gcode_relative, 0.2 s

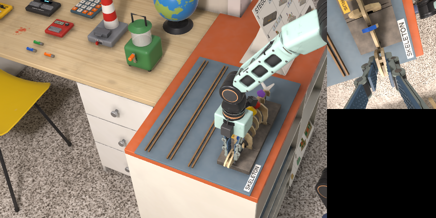R 419 180 109, 0 0 -100, -100 8 0, 18. Base. Camera 106 1025 1277, 37 -58 -73, -88 -46 -9

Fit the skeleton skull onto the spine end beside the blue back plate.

G91 G1 X-0.4 Y-9.6 Z0.0 A0.0 B-0.1 C3.1 S0.0
